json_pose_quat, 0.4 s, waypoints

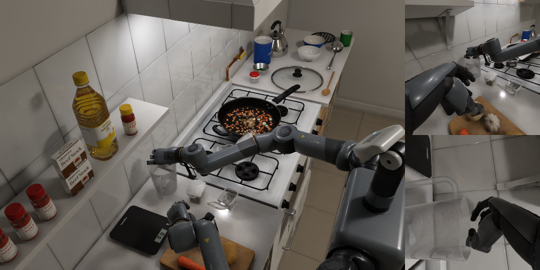R 861 -106 154, 65 -40 -65, 70 64 31, 8, tips 17 30 108, 25 64 109, 6 44 75, -13 40 66. L 561 135 222, -8 -50 -86, -89 43 -17, 60, tips 17 -9 124, 27 -85 125, 6 -85 125, -16 -86 121. Camera 159 712 1171, 38 -66 -65, -89 -46 -6
{"right": {"position": [0.861, -0.106, 0.154], "rotation": [0.419, 0.421, 0.804, -0.029], "gripper": 0.008, "thumb": [0.017, 0.030, 0.108], "index": [0.025, 0.064, 0.109], "middle": [0.006, 0.044, 0.075], "ring": [-0.013, 0.040, 0.066]}, "left": {"position": [0.561, 0.135, 0.222], "rotation": [0.169, 0.496, -0.827, 0.202], "gripper": 0.060, "thumb": [0.017, -0.009, 0.124], "index": [0.027, -0.085, 0.125], "middle": [0.006, -0.085, 0.125], "ring": [-0.016, -0.086, 0.121]}}

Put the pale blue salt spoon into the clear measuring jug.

{"right": {"position": [0.830, -0.111, 0.204], "gripper": 0.027, "thumb": [0.017, 0.016, 0.109], "index": [0.027, 0.078, 0.110], "ring": [-0.013, 0.040, 0.067]}, "left": {"position": [0.560, 0.135, 0.223], "index": [0.027, -0.085, 0.124], "middle": [0.006, -0.086, 0.125], "ring": [-0.016, -0.085, 0.121]}}
